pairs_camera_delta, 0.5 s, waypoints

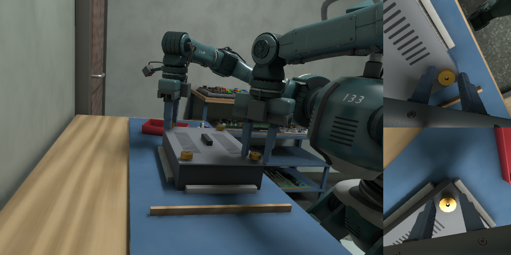R -58 -13 783, -9 96 25, 25 -22 94, 37. L 135 53 596, -9 97 24, 85 21 -49, 37. Base. Camera 272, 10 -96 -24

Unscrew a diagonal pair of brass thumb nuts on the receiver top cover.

R: position x=+0 y=+0 z=+0 rotation rx=-6.1 ry=+63.1 rz=+16.9 | L: position x=+0 y=-1 z=-1 rotation rx=-6.1 ry=+63.5 rz=+15.8 | base forward=-1 left=+0 turn_left=+0.0
